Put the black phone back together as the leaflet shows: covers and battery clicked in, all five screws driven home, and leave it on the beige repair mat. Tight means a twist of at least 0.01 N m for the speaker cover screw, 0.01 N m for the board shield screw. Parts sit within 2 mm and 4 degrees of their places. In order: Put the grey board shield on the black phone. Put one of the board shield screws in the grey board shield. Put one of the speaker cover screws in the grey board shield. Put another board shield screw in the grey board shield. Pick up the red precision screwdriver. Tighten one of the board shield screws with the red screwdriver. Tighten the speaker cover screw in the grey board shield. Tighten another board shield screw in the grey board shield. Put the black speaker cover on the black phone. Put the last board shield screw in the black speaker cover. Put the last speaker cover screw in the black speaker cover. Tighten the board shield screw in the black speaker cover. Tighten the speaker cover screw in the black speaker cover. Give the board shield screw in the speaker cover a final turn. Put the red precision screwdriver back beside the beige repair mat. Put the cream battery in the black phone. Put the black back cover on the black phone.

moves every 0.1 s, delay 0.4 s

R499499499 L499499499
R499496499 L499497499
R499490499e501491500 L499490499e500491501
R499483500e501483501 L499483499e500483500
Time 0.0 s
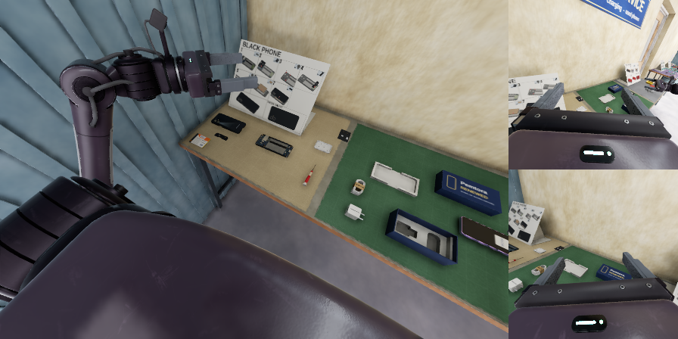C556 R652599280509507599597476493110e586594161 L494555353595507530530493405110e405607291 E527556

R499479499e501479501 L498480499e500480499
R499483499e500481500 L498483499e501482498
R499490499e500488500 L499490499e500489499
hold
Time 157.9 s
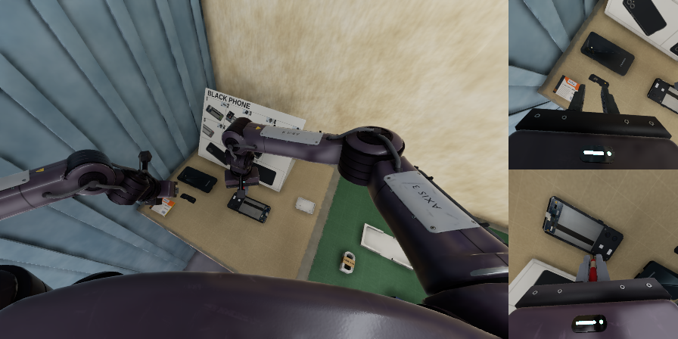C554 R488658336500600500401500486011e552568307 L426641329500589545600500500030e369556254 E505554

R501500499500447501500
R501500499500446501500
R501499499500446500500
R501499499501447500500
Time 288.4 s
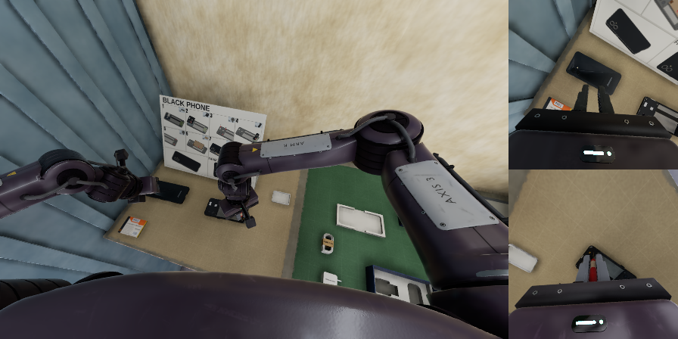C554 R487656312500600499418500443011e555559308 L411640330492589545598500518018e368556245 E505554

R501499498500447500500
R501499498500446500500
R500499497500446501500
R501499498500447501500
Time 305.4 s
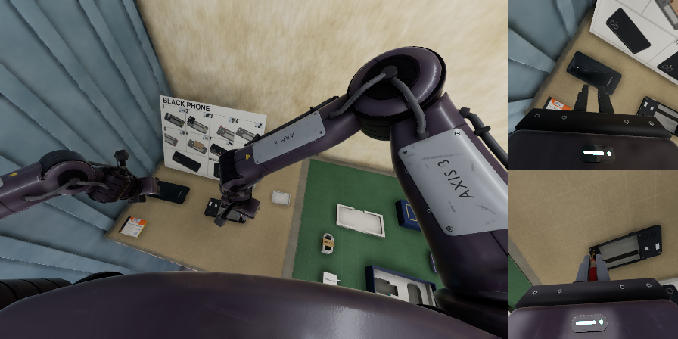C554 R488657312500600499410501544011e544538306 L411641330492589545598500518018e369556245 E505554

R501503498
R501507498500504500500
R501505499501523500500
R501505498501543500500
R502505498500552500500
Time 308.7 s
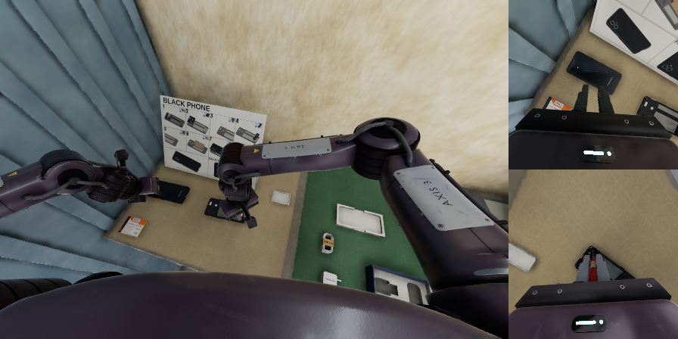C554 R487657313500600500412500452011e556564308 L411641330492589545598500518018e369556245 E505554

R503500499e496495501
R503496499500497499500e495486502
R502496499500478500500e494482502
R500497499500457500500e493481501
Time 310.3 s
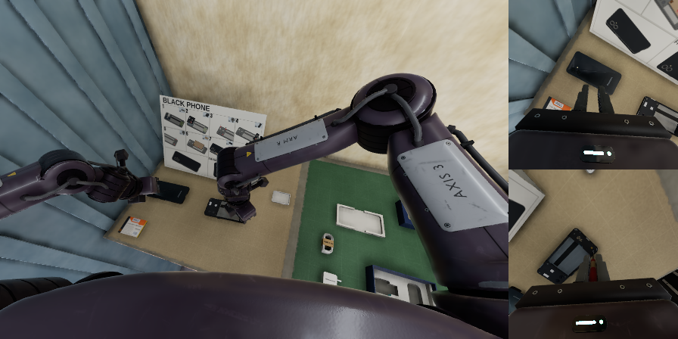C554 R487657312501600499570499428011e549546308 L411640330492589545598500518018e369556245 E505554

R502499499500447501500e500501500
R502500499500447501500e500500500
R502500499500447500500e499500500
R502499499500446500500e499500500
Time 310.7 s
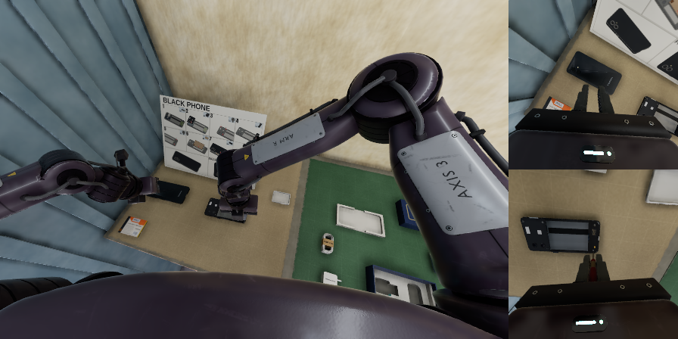C554 R487656311501600500600499503011e545539307 L411640330492589545598500518018e369556245 E505554

R501499499500446501500e500501500
R501499500500447501500e500501500
R502499500500447500500e499501500
R502499500500446500500e499500500
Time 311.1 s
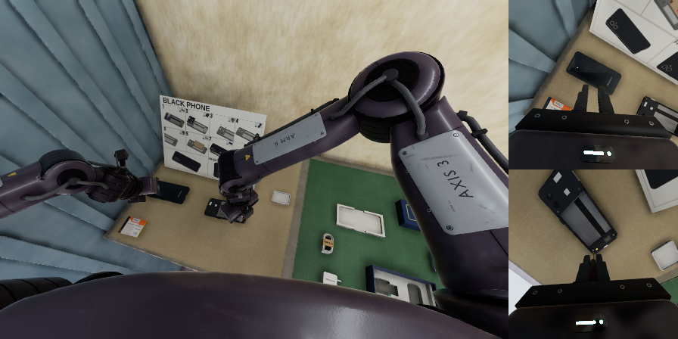C554 R488657311500600500573500568011e545539307 L411640330492589545598500518018e369556245 E505554

R501500500500446501500e499500500
R501500500500447501500e499500500
R501499500500447500500e498502500
R501499500500450500500e496499499
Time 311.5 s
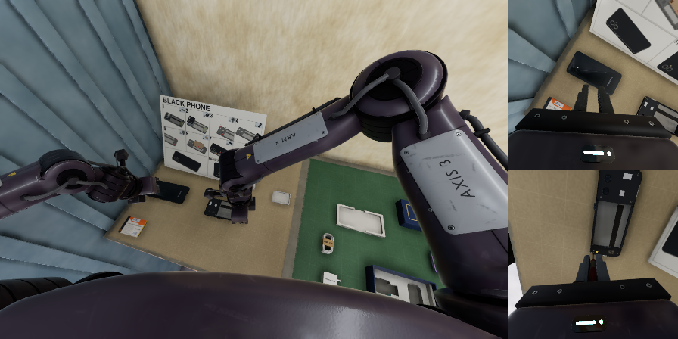C554 R488656312500600500489500599011e545539307 L411640330492589545598500518018e369556245 E505554

R500500499500469500500
R500500499500490500500
R501500499500498500500
hold
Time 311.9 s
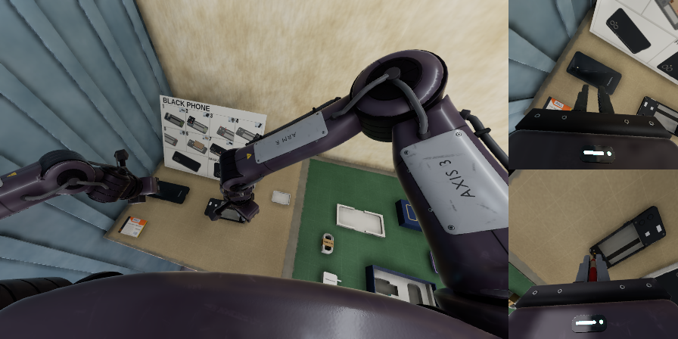C554 R488656312500600499426500568011e546539307 L411641330492589545598500518018e369556245 E505554

R501500499
hold
hold
hold
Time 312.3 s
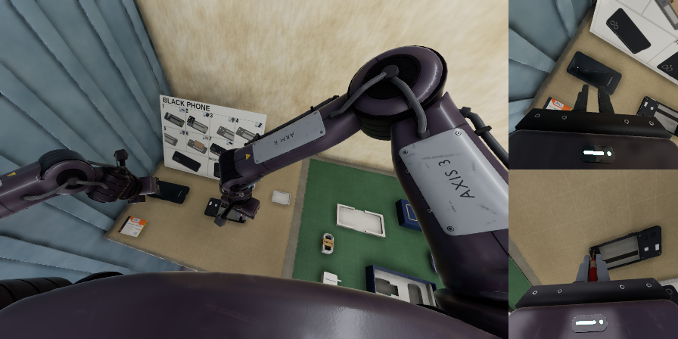C554 R488656312500600499410501544011e544538306 L411640330492589545598500518018e369556245 E505554

R501500498
R501500497
R501503498
R500506499500504500500
R500505499501523500500
R501505498501543500500
R501505498500552501500
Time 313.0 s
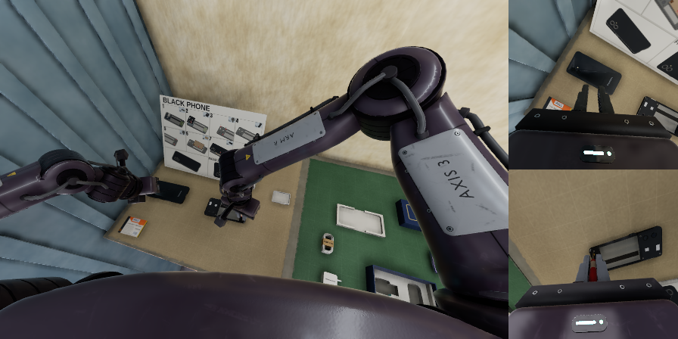C554 R488657312500600499410501544011e544538306 L411640330492589545598500518018e369556245 E505554

R501505498500554501500
R501505498500554501500
R500505498500555500500
R500505498499555500500
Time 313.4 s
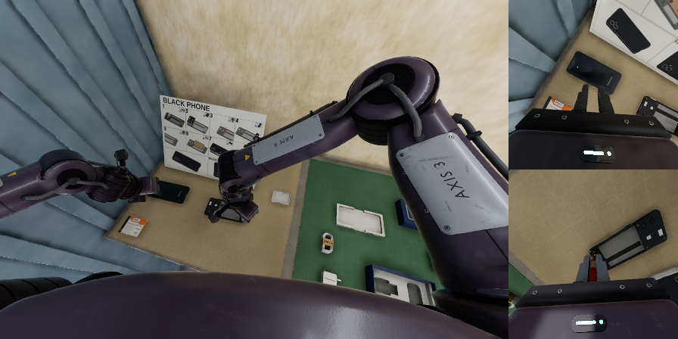C554 R488657313501600500430500572011e546542308 L411640330492589545598500518018e369556245 E505554

R500505498500554501500
R500505498500554501500
R501505499500554500500
R501505499500554500500
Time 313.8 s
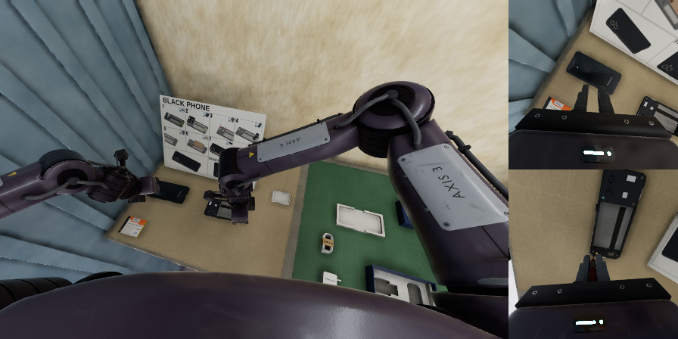C554 R487657312501600500506500600011e551550309 L411640330492589545598500518018e368556245 E505554

R501505499500555500500e501514499
R501505499500555500500e499506499 Le499497503
R501505499500555500500e500506499
R501505499500554500500e500505499
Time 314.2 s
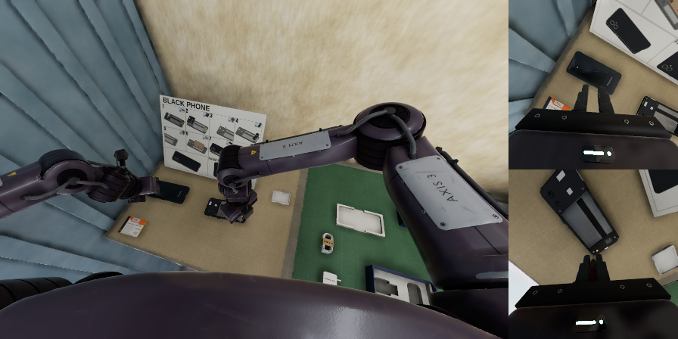C554 R487657312500600500577500564011e554559309 L411640330492589545598500518018e368556245 E505554

R502505499500554500500e498501500
R502505500500555500500e498502500
R502505500500555499500e497503500
R502505500500554499500e497503500
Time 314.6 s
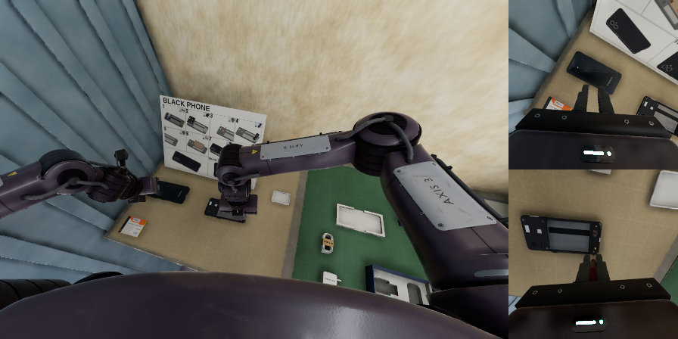C554 R487658312500600500599500486011e555562309 L411641330492589545598500518018e369556245 E505554

R503505500500554500500e499501500
R503505500500555500500e502505499
R503505499500555499500e500504499
R503505499500554499500e497501500
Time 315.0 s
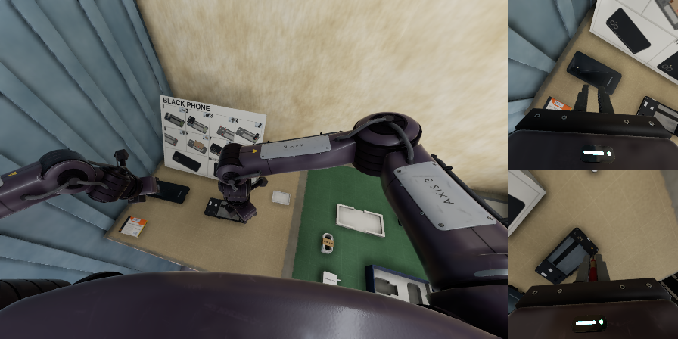C554 R487658312500600499565500424011e555562309 L411641330492589545598500518018e369556245 E505554

R503505499500554499500e499501500
R503505499500555499500e501508499
R503505499500551499500e502514498
R503505499500532500500e503512498
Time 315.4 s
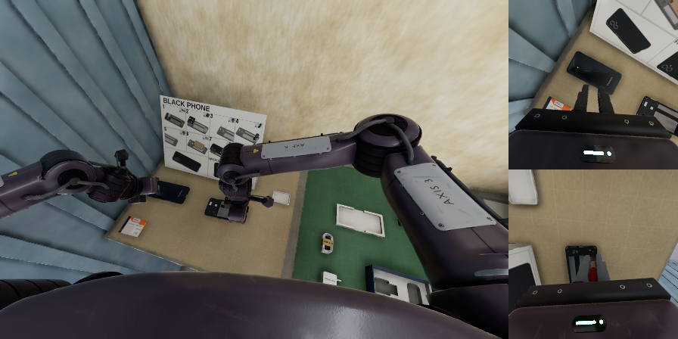C554 R487658313500600499478499402011e555562309 L411641330492589545598500518018e369556246 E505554

Re501506499
hold
hold
R503497499e497492501
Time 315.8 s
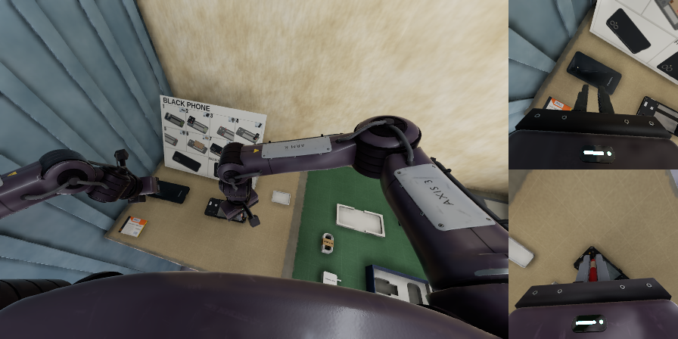C554 R487658313500600499419500441011e556564308 L411640330492589545598500518018e369556245 E505554

R503490499500499499500e497482502
R501490500500488500500e497481502
R502495501500474500500
R502498503500461500500
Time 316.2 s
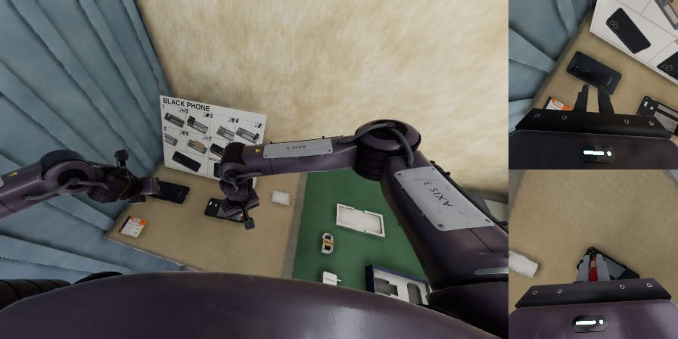C554 R487658313499600499410499456011e557565308 L411641330492589545598500518018e369556245 E505554

R502499505500452500500
R502499505500448500500e493484501
R502499505500447501500e493480500
R502499505500447501500e493487499
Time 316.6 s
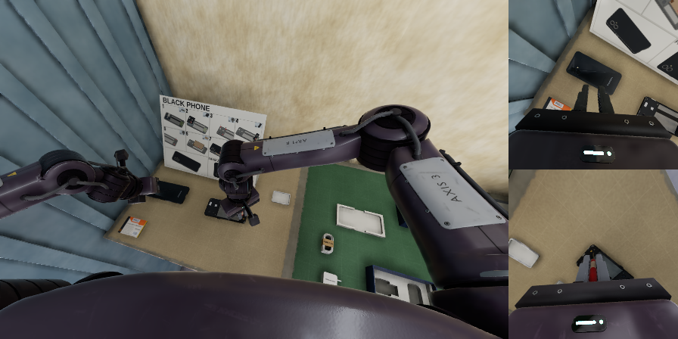C554 R488655313500600499417500444011e556558308 L411641330492589544598500518018e369556245 E505554

R503499505501447500500e493489499
R503500504501447500500e493487499
R502499504500447501500e490483498
R502500505500447500500e488482497
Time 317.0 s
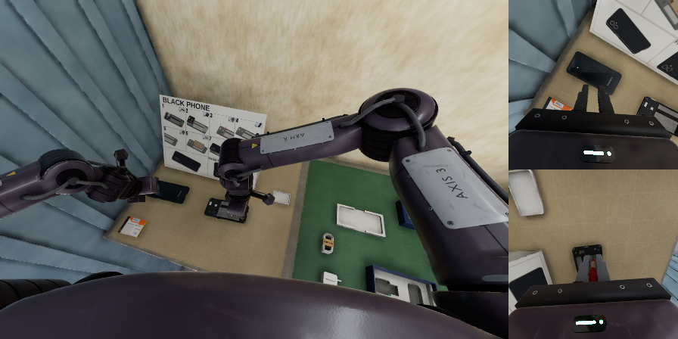C554 R488654315500600499486499401011e553551309 L411640330492589545598500518018e369556245 E505554

R502499505500447500500e487482496
R502499505500447501500e492488497
R502499505500447501500e497496499
R503499505501447500500e501504501
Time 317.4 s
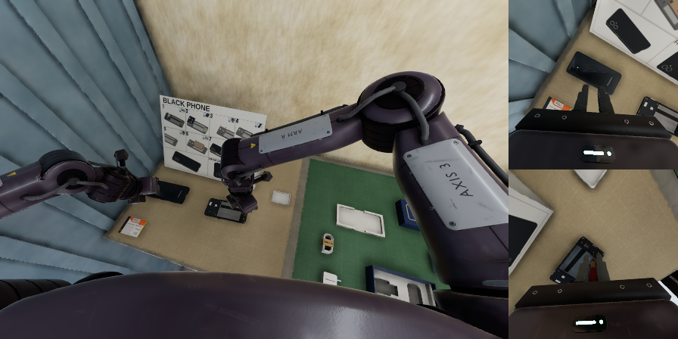C554 R489655318500600500555499416011e550544308 L411640330492589545598500518018e369556245 E505554

R503499505501446500500e501504501
R502499505500447500500e498501500
R502499505500447500500e498501500
R502500504500446500500e499501500
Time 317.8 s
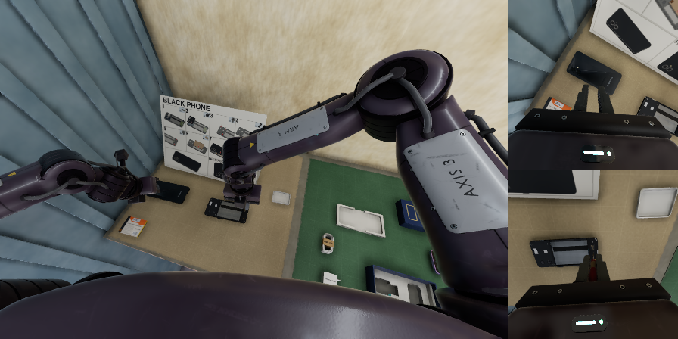C554 R489655320500600500599500483011e547539307 L411640330492589545598500518018e369556245 E505554

R502500504500446500500e499501500
R502499505500447501500e499501500
R503499505500447500500e500501500
R503499505500447500500e500504501
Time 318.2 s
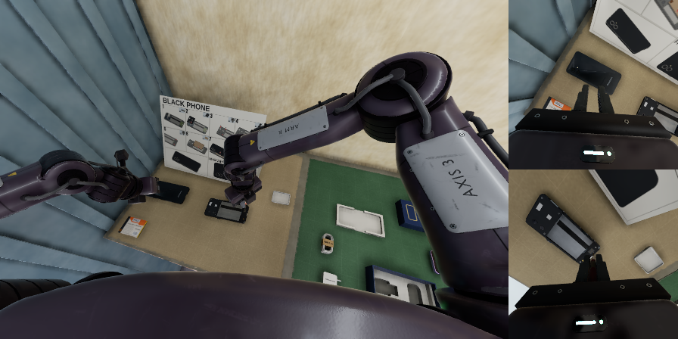C554 R490655323500600500573499568011e548539307 L411641330492589545598500518018e369556245 E505554

R502499505500448500500e500505501
R502500504500455500500e497502500
R501500502500463500500e495498499
R501499502500472500500
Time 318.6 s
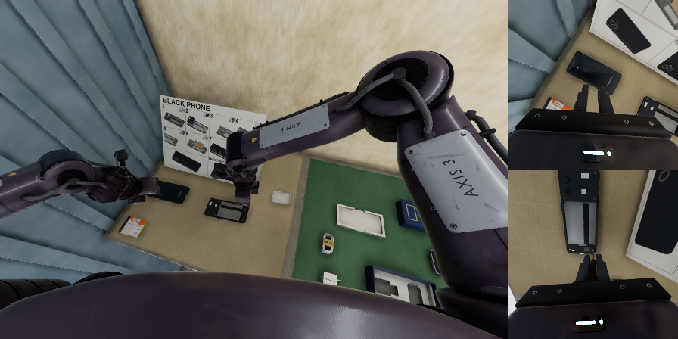C554 R490654326500600500510500600011e548539307 L411640330492589545598500518018e369556245 E505554

R502499501500480500500
R501499500500487500500
R501499499500493500500
R501499499500497500500
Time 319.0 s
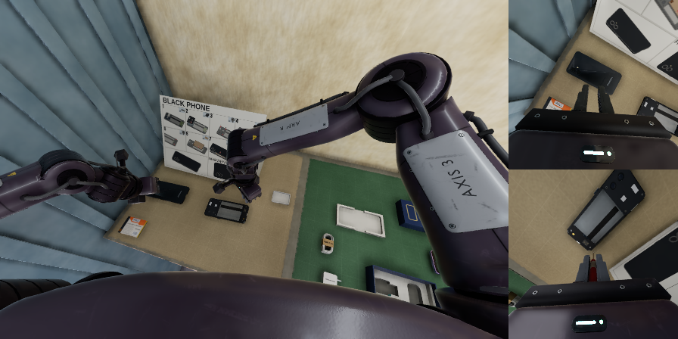C554 R491655328500600500436500576011e548539307 L411640330492589545598500518018e369556245 E505554

hold
hold
hold
hold
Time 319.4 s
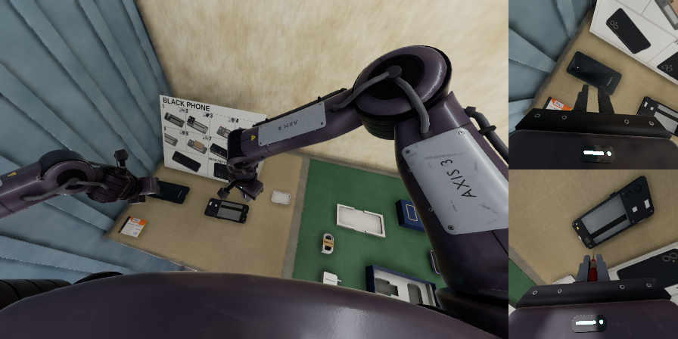C554 R491654329500600500420500560011e546537306 L411641330492589545598500518018e369556245 E505554

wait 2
R499501493
R497503487
R498503489
Re503508502
R501501498
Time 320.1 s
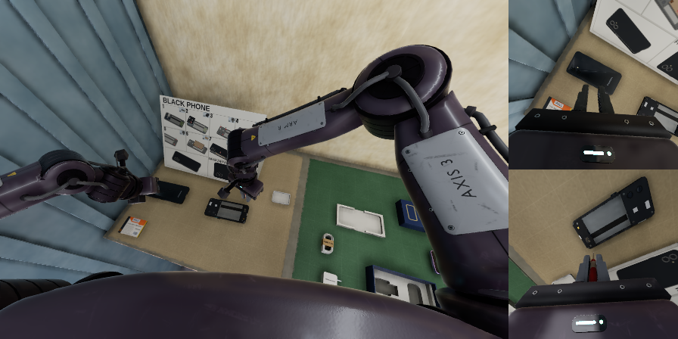C554 R491654329500600500420500560011e546537306 L411641330492589545598500518018e369556245 E505554

Re504508502
hold
hold
hold
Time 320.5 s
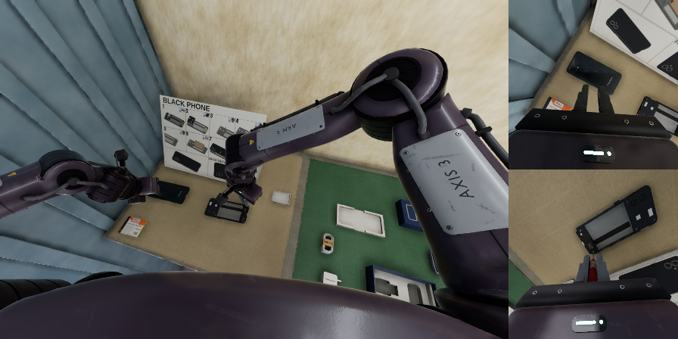C554 R490656325500600500420500560011e546539307 L411641330492589545598500518018e369556245 E505554

hold
hold
hold
hold
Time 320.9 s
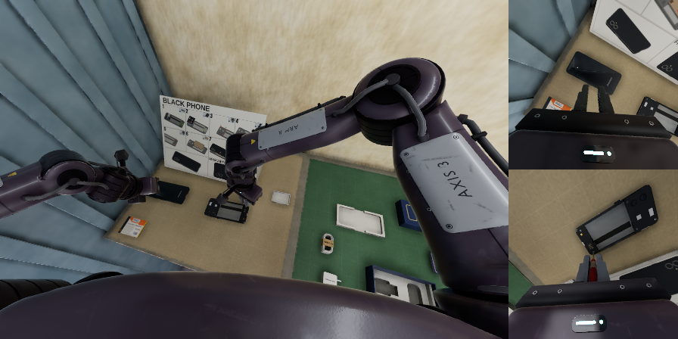C554 R490656325500600499420500560011e547541307 L411641330492589545598500518018e369556245 E505554

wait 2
R501503499
R501507499500504500500
R501505499500523500500
R501504499501543501500
R501504500501552501500
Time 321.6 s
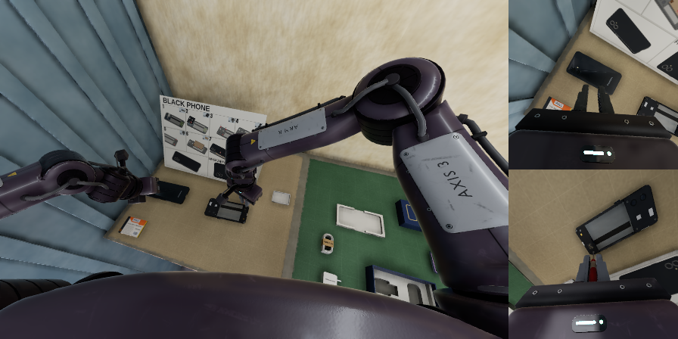C554 R490656325500600500420500560011e547541307 L411641330492589545598500518018e369556245 E505554

R501504500500554500500
R501504500500554500500
R501504500500554500500
R502504500500554500500
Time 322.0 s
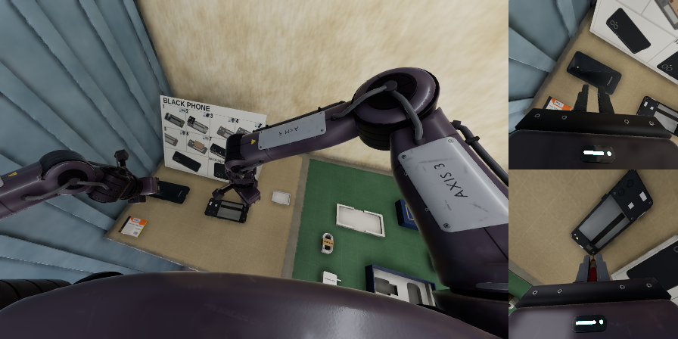C554 R490657326500600500444500583011e549545309 L411641330492589545598500518018e369556246 E505554

R502504500501555500500
R502504499501555500500
R502504499500554500500
R502504499500554500500
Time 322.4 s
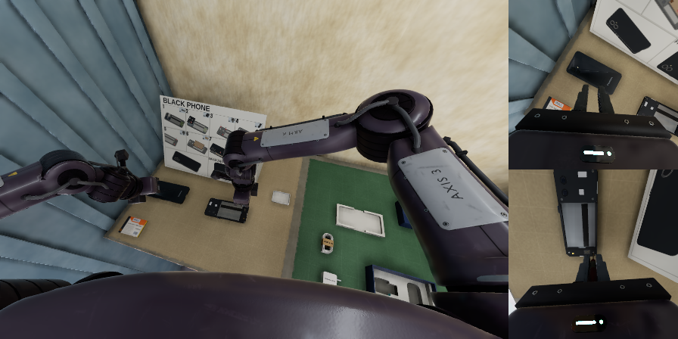C554 R490657326500600500523500597011e553553309 L411641330492589545598500518018e369556245 E505554

R502504499500554500500e501506499
R502504499500554500500e498501500
R502504498500555500500e499501500
R502504498501554500500e499501500
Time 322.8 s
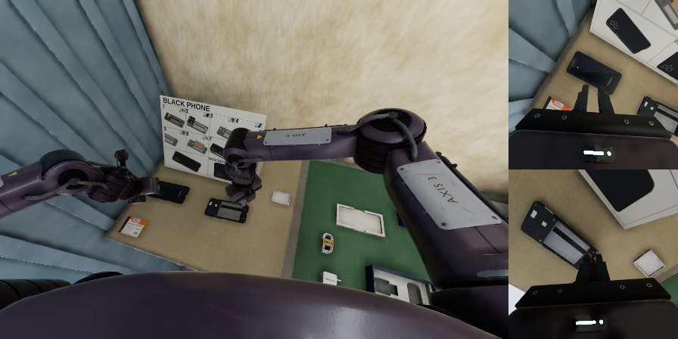C554 R490657326500600500582500557011e556561309 L411641330492589545598500518018e369556245 E505554

R502504498500554500500e498503500
R502504498499554500500e498501500
R502504498500554500500e500506499
R502504498500554499500e499504499
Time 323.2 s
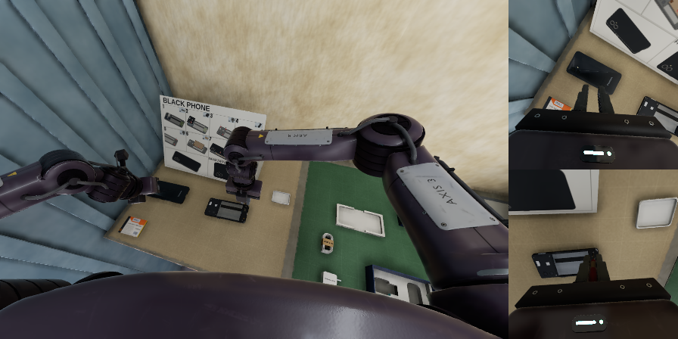C554 R490657326500600500598500479011e557562309 L411641330492589545598500518018e368556245 E505554

R501504498500554500500e497502500
R501504498500555500500e498502500
R501504498500555500500e498501500
R501504498500554500500e498502500
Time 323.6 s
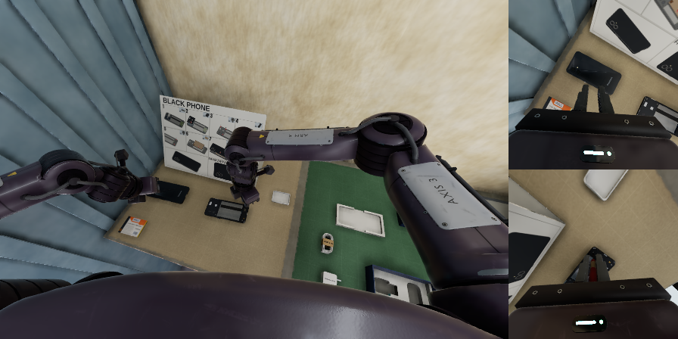C554 R490657326500600500551500414011e557562309 L411641330492589545598500518018e368556245 E505554

R501504498500554500500e500504499
R501504498500554500500e500506499
R501504498500550501500e501509499
R501504499500531501500
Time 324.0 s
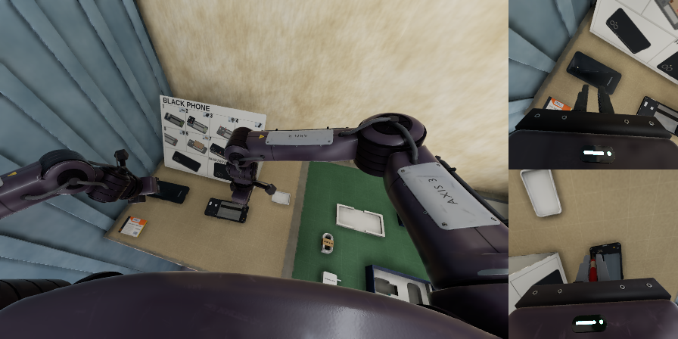C554 R490657326500600500460500408011e557562309 L411640330492589545598500518018e368556245 E505554

R501504499500511500500
hold
hold
R501500499
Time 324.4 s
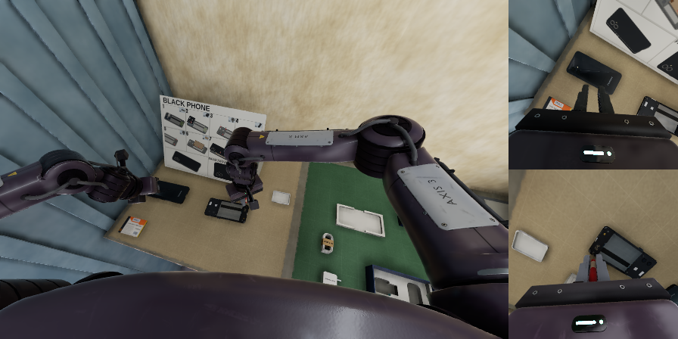C554 R490657326500600500410500456011e557563308 L411641330492589545598500518018e369556245 E505554

R501497499500497500500
R501496499500477501500
R501497498500457501500
R502499498500449500500e493485502
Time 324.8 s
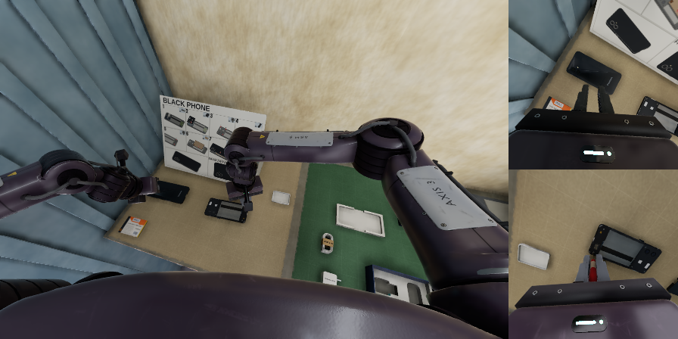C554 R490657326500600500404500473011e557564308 L411641330492589545598500518018e368556245 E505554

R501499499500447500500
R501499500500446500500
R501499500500446500500e491484501
R501499499500447500500
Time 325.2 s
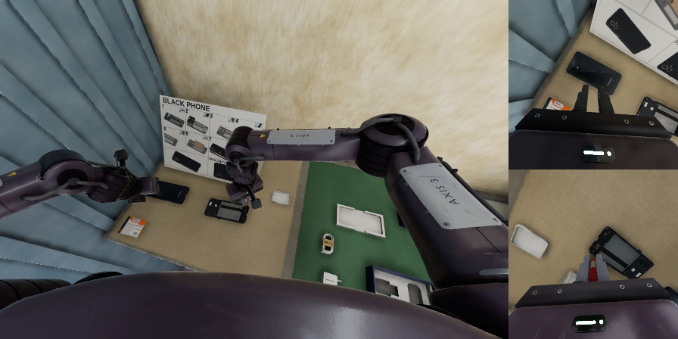C554 R490656325500600500418500442011e558562308 L411641329492589545598500518018e369556245 E505554

R501499499500447500500
R501499499500446501500e490481499
R501499499500447501500
R500500499501447500500
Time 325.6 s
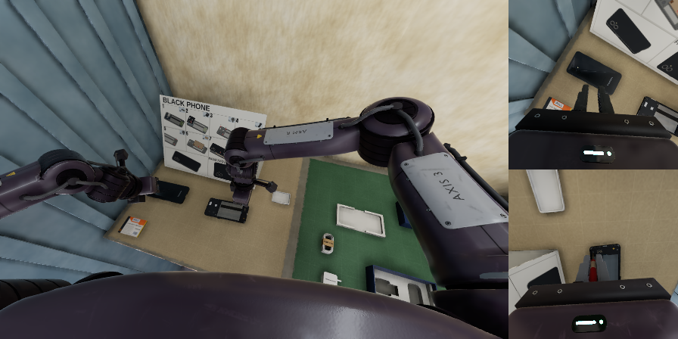C554 R491656326500600499487499401011e555554309 L411640330492589545598500518018e369556245 E505554

R500500499501447500500
R500499499500446500500e492490498
R501499499500446500500e496497499
R501499499500447501500e499501500
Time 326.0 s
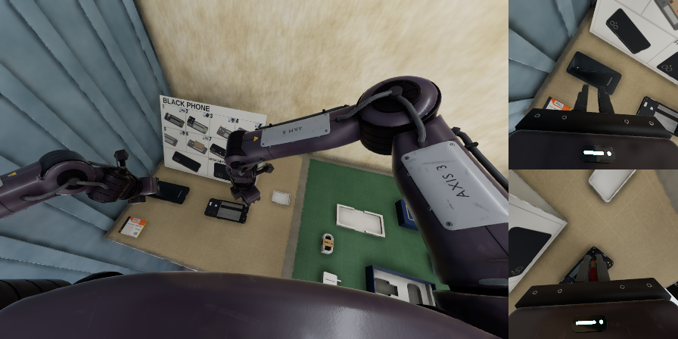C554 R491656326500600499564499423011e551546308 L411641330492589545598500518018e369556245 E505554

R501499499500447500500e498501500
R500499499500447500500e497501500
R500500498500447500500e498502500
R501500498500446500500e499501500
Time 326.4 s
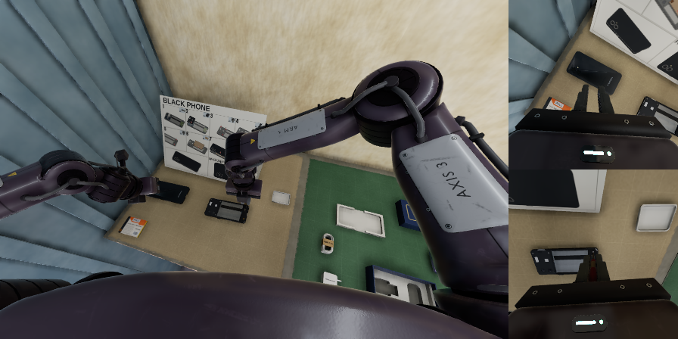C554 R490656326501600500600499496011e548542307 L411641330492589545598500518018e369556245 E505554

R501499499500446500500e499501500
R501499499500447501500e499501500
R501499498500447501500e499501500
R501499498500446500500e498501500
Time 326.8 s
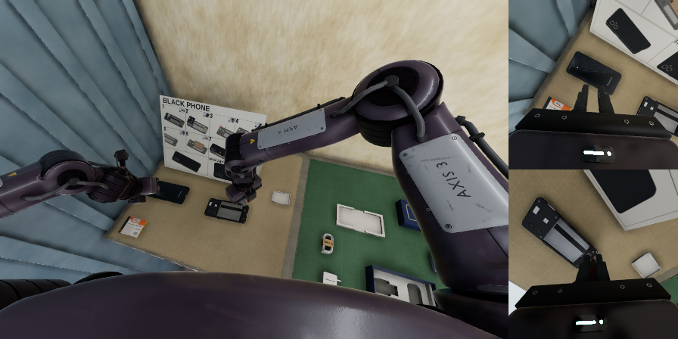C554 R490656326500600500571500570011e548542307 L411641330492589545598500518018e369556245 E505554

R501499499500446500500e497501500
R501500498500447500500e498502500
R501500499500450500500
R501500499500469500500
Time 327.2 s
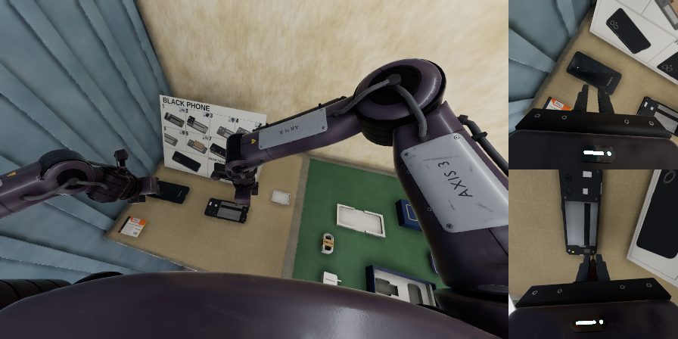C554 R490656326500600500497500600011e548541307 L411640330492589545598500518018e369556245 E505554

hold
hold
R501500499500500500500
hold
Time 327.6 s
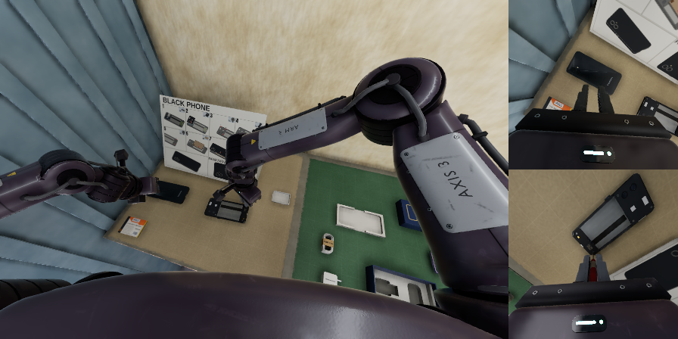C554 R490656325500600500426500567011e547540307 L411640330492589545598500518018e369556245 E505554

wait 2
R501502499
R501505499500504500500
R501504499500523500500
R501504499500543500500
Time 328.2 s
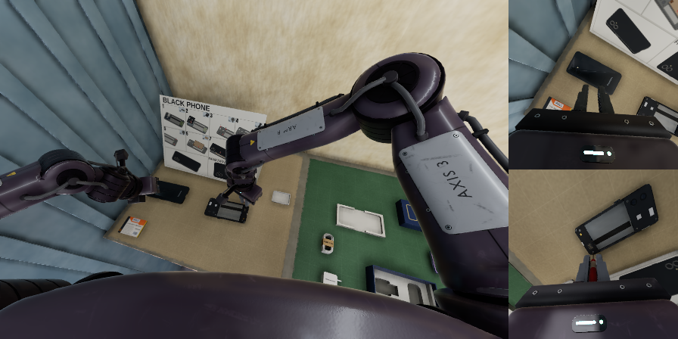C554 R490656326500600500420500560011e546540307 L411640330492589545598500518018e369556245 E505554

R501504499500552501500
R501504499500554501500
R501504500500554500500
R501504500500554500500
